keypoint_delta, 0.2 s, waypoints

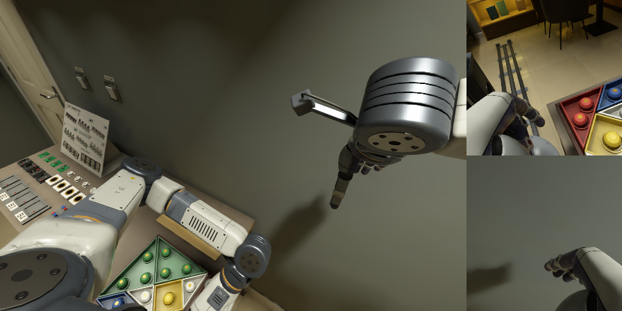R 212 283 276, 0 100 0, 59 0 81, 96, tips 15 -12 123, 21 106 124, 4 106 125, -13 107 122, -28 104 102. L -88 610 172, -33 92 21, 54 0 84, 47, tips 15 -4 124, 16 -89 126, 7 -43 74, -10 -41 66, -21 -39 60. Base. Camera 750, 0 62 78, 100 0 0

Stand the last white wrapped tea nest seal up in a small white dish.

done
